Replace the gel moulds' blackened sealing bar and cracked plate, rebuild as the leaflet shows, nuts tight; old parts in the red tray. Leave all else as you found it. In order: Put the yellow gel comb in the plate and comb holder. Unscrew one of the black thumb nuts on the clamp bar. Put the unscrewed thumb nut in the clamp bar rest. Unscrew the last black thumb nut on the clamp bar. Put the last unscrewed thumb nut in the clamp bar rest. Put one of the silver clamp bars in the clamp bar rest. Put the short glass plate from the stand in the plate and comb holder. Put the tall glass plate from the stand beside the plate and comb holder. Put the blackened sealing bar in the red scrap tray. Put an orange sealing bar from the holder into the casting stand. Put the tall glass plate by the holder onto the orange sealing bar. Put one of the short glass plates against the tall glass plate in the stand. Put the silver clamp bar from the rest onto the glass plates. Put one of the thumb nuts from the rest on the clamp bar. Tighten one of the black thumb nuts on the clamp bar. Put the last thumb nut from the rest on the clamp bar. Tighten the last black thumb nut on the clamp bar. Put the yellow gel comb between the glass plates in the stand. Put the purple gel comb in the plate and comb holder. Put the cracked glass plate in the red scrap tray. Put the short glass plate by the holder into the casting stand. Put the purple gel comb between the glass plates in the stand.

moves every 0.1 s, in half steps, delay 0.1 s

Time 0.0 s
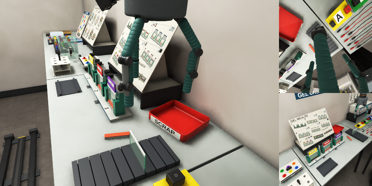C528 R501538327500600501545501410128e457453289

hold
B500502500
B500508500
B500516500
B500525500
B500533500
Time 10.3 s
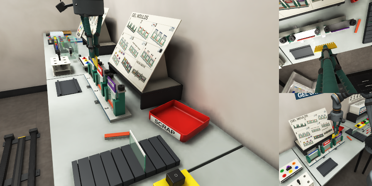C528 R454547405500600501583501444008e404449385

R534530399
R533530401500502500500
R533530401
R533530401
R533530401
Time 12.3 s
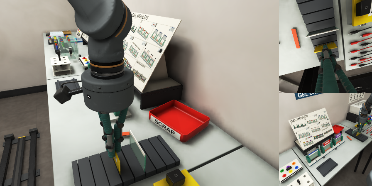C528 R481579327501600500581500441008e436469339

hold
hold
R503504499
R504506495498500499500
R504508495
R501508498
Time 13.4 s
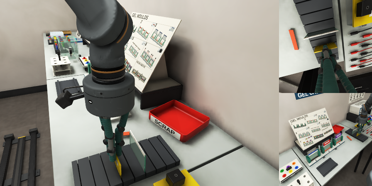C528 R482581326501600499581499442008e437470338

R500506500
R500512500
R500512500
R500510500
hold
R500502500501500498520
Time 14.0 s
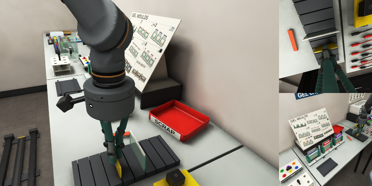C528 R481584326501600499581499442008e438472338

hold
hold
hold
hold
hold
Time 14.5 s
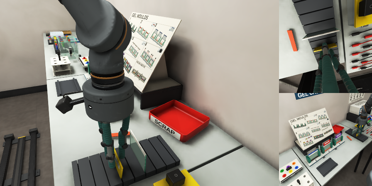C528 R481584326502600500581498442028e437471338

hold
hold
R500486500
R499470502
R499448504500502500500
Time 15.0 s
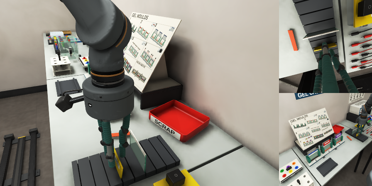C528 R482581326502600500581498442028e436470338

R496430511499508502500
R492418531499520502500
R486416554502532501505
R478426571502546501500e459462560
R474440584502554501500e460468569
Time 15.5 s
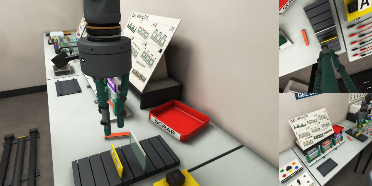C528 R478560336502600500565499424033e426459348

R474452597499560502500e463472568
R473462599499564502500e463476566
R472468598501564503500
R470474602502566501500
R472478604500566500500
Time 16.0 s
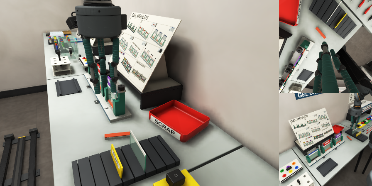C528 R471550363502600500513500401033e416453366

R472482604499566502500
R472484604501568503500
R472486602502568501500
R470486602502568501500
R472486604500566500500
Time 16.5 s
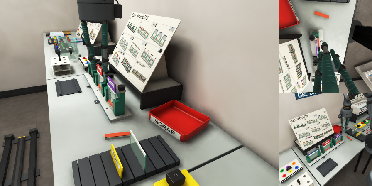C528 R463545391501600500452501412033e408451382

R472488604500566500500
R472488604500568500500
R470488602502568501500
R470488604503568499500
R472492604501568498500
